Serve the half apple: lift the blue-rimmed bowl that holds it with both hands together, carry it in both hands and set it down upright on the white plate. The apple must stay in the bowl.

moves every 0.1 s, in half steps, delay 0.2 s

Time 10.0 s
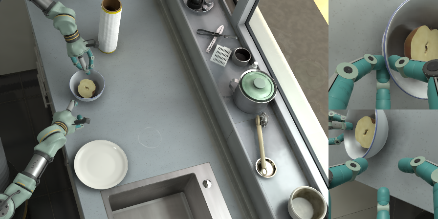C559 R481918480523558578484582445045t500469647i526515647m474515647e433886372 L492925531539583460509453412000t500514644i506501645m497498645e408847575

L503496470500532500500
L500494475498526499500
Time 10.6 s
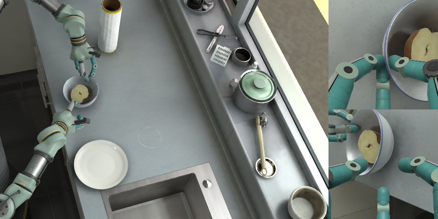C559 R481918480523558578484582445045t500469647i526515647m474515647e433886372 L492925523526583451484453413000t500514644i506501645m497498645e415850574

hold
R494500503t500505500i496498500m504498500
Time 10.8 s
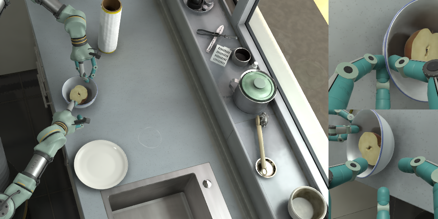C559 R481918480523558578484582445045t500469647i526515647m474515647e433886372 L492925523525583450483453413000t500514644i506501645m497498645e415851574

R491504509500504500500t500504499i496498499m504497499
R484512517501506498500t500503500i497498500m503498500
R482518525501510498500t500503499i497498499m503498499
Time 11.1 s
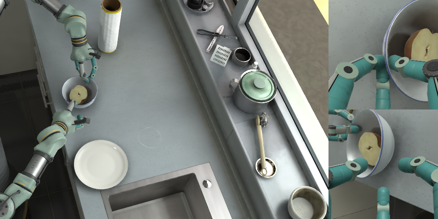C559 R481918480523558578484582445041t500472647i525514647m475515647e433887372 L492925523525583450483453413000t500514644i506501645m497498645e415851574

R482524534501510498500t500506498i493496497m507496497
R486524538502510501500t500501500i500500501m500500501
